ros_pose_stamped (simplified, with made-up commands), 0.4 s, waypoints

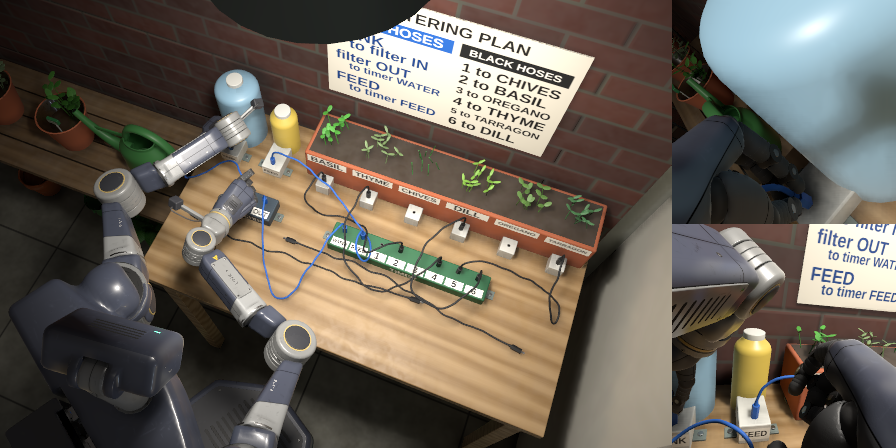R 441 395 1027, 34 57 -75, 91 0 42, 26, tips 16 19 106, 16 75 108, 6 43 74, -10 40 66, -21 39 59. L 515 580 928, 11 -2 -99, 17 -98 4, 0, tips 14 -39 125, 25 -53 126, 6 -51 124, -10 -42 60, -21 -41 54. Base. Camera 202 -350 2372, 25 34 -91, 79 -61 -2
right_pose: {position: {x: 0.4405, y: 0.3954, z: 1.0272}, orientation: {x: -0.613, y: -0.705, z: -0.351, w: 0.062}}
right_gripper: {position: 0.0257}
right_thumb: {thumb_x: 0.0160, thumb_y: 0.0186, thumb_z: 0.1062}
right_index: {index_x: 0.0163, index_y: 0.0752, index_z: 0.1078}
right_middle: {middle_x: 0.0064, middle_y: 0.0435, middle_z: 0.0741}
right_ring: {ring_x: -0.0098, ring_y: 0.0401, ring_z: 0.0661}
right_little: {little_x: -0.0215, little_y: 0.0389, little_z: 0.0594}
left_pose: {position: {x: 0.5155, y: 0.5797, z: 0.9277}, orientation: {x: 0.995, y: 0.086, z: 0.052, w: 0.014}}
left_gripper: {position: 0.0000}
left_thumb: {thumb_x: 0.0141, thumb_y: -0.0389, thumb_z: 0.1245}
left_index: {index_x: 0.0245, index_y: -0.0532, index_z: 0.1259}
left_middle: {middle_x: 0.0062, middle_y: -0.0506, middle_z: 0.1245}
left_ring: {ring_x: -0.0102, ring_y: -0.0416, ring_z: 0.0598}
left_little: {little_x: -0.0213, little_y: -0.0407, little_z: 0.0542}
base: {forward: 0.0000, left: 0.0000, turn_left: 0.000}

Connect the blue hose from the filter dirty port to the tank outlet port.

right_pose: {position: {x: 0.4404, y: 0.3956, z: 1.0268}, orientation: {x: -0.613, y: -0.705, z: -0.351, w: 0.062}}
right_gripper: {position: 0.0193}
right_thumb: {thumb_x: 0.0170, thumb_y: 0.0226, thumb_z: 0.1062}
right_index: {index_x: 0.0173, index_y: 0.0702, index_z: 0.1078}
right_middle: {middle_x: 0.0064, middle_y: 0.0435, middle_z: 0.0736}
right_ring: {ring_x: -0.0099, ring_y: 0.0402, ring_z: 0.0659}
right_little: {little_x: -0.0209, little_y: 0.0389, little_z: 0.0590}
left_pose: {position: {x: 0.5156, y: 0.5791, z: 0.9276}, orientation: {x: 0.995, y: 0.086, z: 0.053, w: 0.013}}
left_gripper: {position: 0.0091}
left_thumb: {thumb_x: 0.0151, thumb_y: -0.0318, thumb_z: 0.1246}
left_index: {index_x: 0.0255, index_y: -0.0611, index_z: 0.1259}
left_middle: {middle_x: 0.0062, middle_y: -0.0616, middle_z: 0.1254}
left_ring: {ring_x: -0.0102, ring_y: -0.0397, ring_z: 0.0630}
left_little: {little_x: -0.0213, little_y: -0.0407, little_z: 0.0573}
base: {forward: 0.0000, left: -0.0001, turn_left: 0.000}
